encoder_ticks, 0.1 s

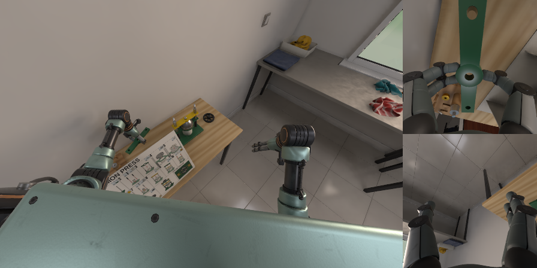R joints 0 7 126 0 -110 -89, 433 -283 265, 28 -12 -95, 1 99 -12, 126, tips 0 -75 146, 12 74 147, -12 74 147. L joints 14 28 73 27 -89 63, 478 446 112, 1 0 -100, -33 -94 0, 34, tips 0 27 130, 12 -24 131, -12 -24 131. Torso joints 896. Base. Camera 115 10 844, 53 6 -84, 12 -99 0
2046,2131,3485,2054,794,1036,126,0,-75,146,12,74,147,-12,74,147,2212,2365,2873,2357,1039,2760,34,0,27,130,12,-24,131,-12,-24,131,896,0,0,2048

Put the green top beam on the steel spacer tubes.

2042,2132,3492,2055,792,1037,126,0,-75,146,12,74,147,-12,74,147,2207,2369,2883,2360,1034,2764,19,0,4,118,12,-2,119,-12,-3,120,896,1,0,2047
